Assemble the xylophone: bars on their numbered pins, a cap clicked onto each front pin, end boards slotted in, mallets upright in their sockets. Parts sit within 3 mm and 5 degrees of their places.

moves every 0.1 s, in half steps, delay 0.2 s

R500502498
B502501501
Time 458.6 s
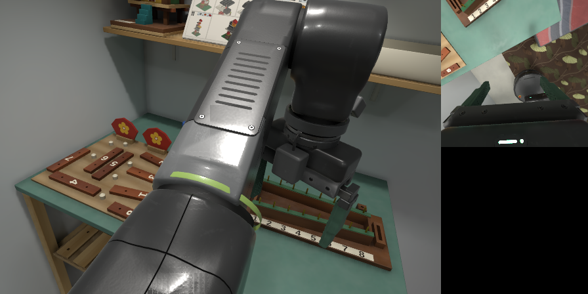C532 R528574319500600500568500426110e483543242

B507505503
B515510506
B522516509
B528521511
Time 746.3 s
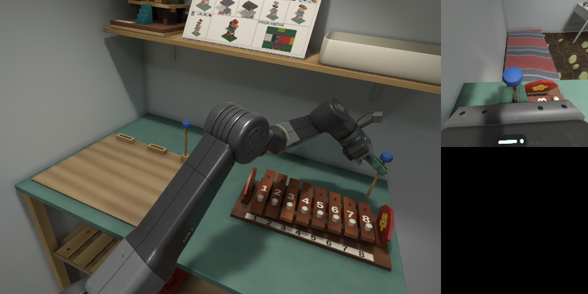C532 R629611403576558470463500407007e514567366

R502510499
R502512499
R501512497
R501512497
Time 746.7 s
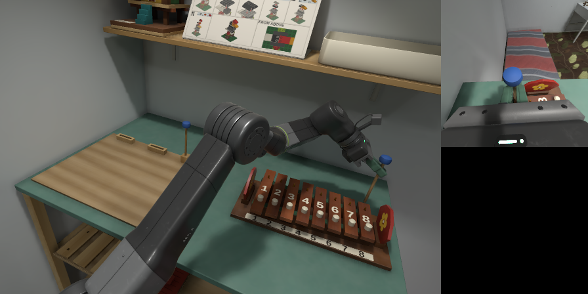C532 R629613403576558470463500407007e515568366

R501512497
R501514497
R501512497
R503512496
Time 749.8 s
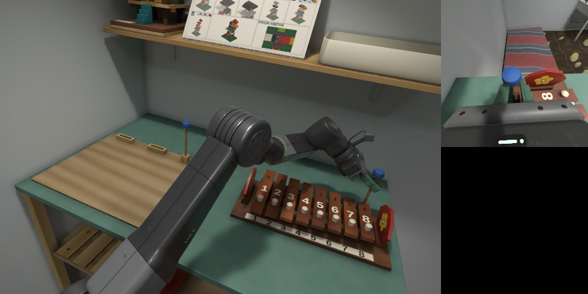C532 R629624403576558470463500407023e516570367

hold
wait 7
R501502497501500502477
hold
hold
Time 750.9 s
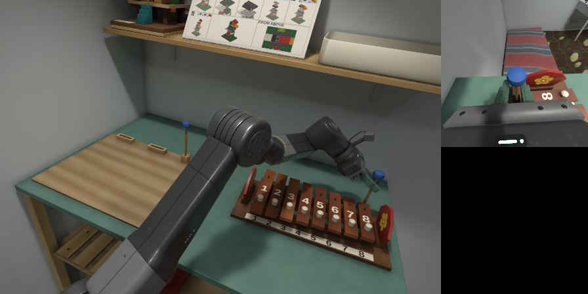C532 R629624403576558470463500407023e516570367

hold
hold
hold
hold
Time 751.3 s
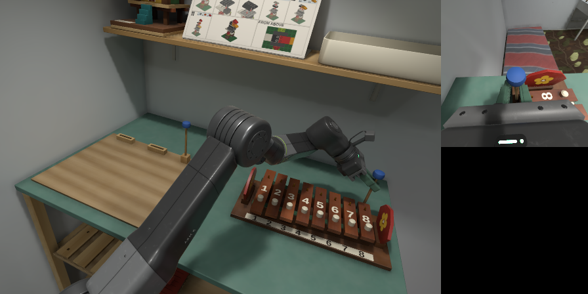C532 R629624403575558470463500407007e516570367

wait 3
R502500499
hold
hold
R501502497
hold
R501502497
hold
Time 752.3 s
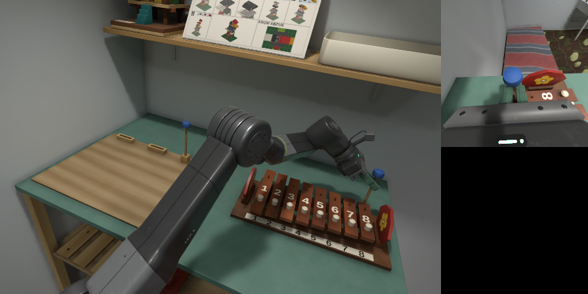C532 R629624403575558470463500407007e516570367

hold
R501502497500500500516
hold
hold
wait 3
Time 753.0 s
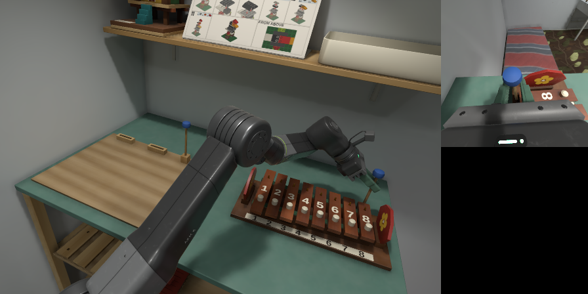C532 R629624403575558470463500407023e516570367

hold
hold
hold
hold
